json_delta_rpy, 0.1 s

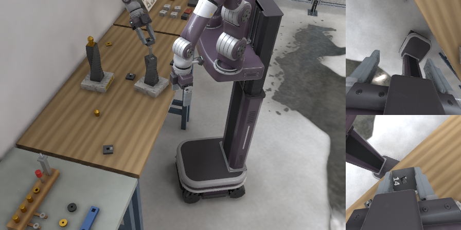R 392 -83 310, -35 57 -74, 85 53 1, 46. L 302 358 322, 1 0 -100, 29 -96 0, 94. Base. Camera 496 1361 1224, -11 -70 -71, -99 14 2

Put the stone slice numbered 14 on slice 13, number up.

{"right": {"position": {"x": -0.5, "y": -0.1, "z": -1.0}, "grip": 0.40}}
